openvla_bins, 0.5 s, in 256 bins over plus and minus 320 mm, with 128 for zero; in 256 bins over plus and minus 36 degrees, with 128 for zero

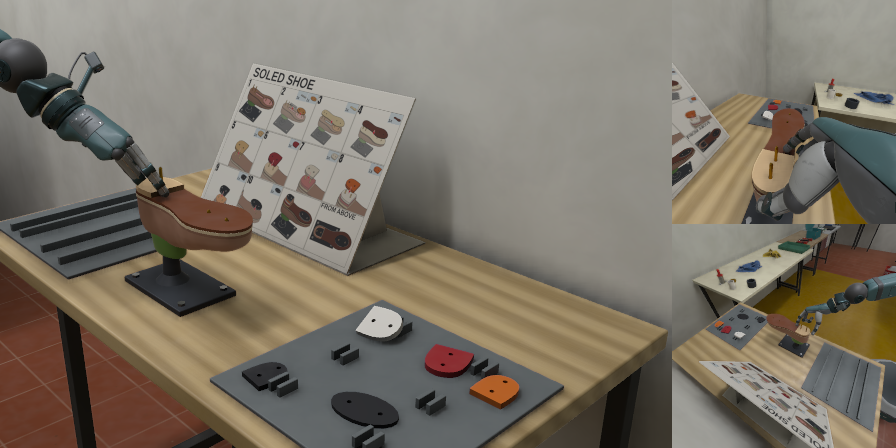R -273 -63 1127, 46 64 61, 57 31 -76, 48, tips 15 5 125, 15 92 126, 6 44 67. Base. Camera 1306, 0 -93 -37

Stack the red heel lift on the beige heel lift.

126 116 126 127 127 128 126 128 128 128 128 127 128 128 128 130 128 128 128
